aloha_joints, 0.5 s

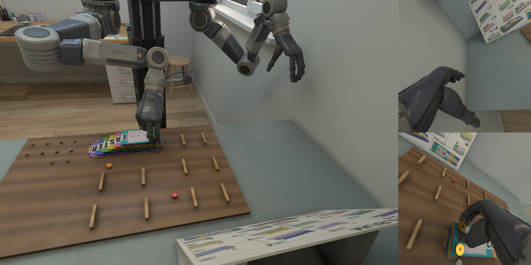R joints 35 84 -100 109 45 -94 107, 480 -152 875, 0 -1 -100, 85 -52 1, 20, tips 15 29 124, 24 64 125, 6 64 126, -10 43 56, -22 41 51. L joints 48 58 -30 106 38 -111 13, 495 337 1032, 4 1 -100, -99 -10 -4, 96, tips 15 12 123, 21 -106 124, 4 -106 125, -13 -107 122, -28 -104 102. Torso joints 526. Base. Camera 1000 -305 1311, -67 41 -62, 46 88 8
[0.846, 1.019, -0.526, 1.852, 0.664, -1.939, 0.234, 1.00, 0.015, 0.012, 0.123, 0.021, -0.106, 0.124, 0.004, -0.106, 0.125, -0.013, -0.107, 0.122, -0.028, -0.104, 0.102, 0.613, 1.465, -1.745, 1.900, 0.789, -1.640, 1.876, 0.21, 0.015, 0.029, 0.124, 0.024, 0.064, 0.125, 0.006, 0.064, 0.126, -0.010, 0.043, 0.056, -0.022, 0.041, 0.051, 0.526, 0.000, 0.000, 0.000]

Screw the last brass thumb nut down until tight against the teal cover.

[0.847, 1.014, -0.529, 1.851, 0.661, -1.934, 0.232, 1.00, 0.015, 0.012, 0.123, 0.021, -0.106, 0.124, 0.004, -0.106, 0.125, -0.013, -0.107, 0.122, -0.028, -0.104, 0.102, 0.940, 1.573, -1.835, 1.964, 0.928, -0.889, 0.976, 0.27, 0.015, 0.027, 0.124, 0.023, 0.067, 0.126, 0.007, 0.067, 0.125, -0.010, 0.041, 0.063, -0.021, 0.039, 0.056, 0.527, 0.000, 0.000, 0.000]
